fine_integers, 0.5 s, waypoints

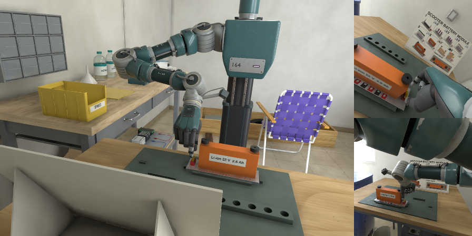R 432 -109 889, 7 10 -99, 100 -1 7, 19, tips 15 23 125, 15 70 127, 6 44 72, -10 40 63, -21 39 57. Base. Camera 1101 28 1250, -90 -26 -35, -29 96 4
43247,-10911,88932,-22133,-21930,-1885,1899,1523,2305,12514,1543,7039,12650,631,4370,7230,-977,3975,6320,-2130,3927,5727,0,0,0

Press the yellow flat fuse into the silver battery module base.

46419,-13811,96949,-21820,-21681,-3679,4169,1539,787,12425,1479,8569,12518,630,4372,7390,-974,4069,6564,-2115,3885,5979,-11,-1,-1
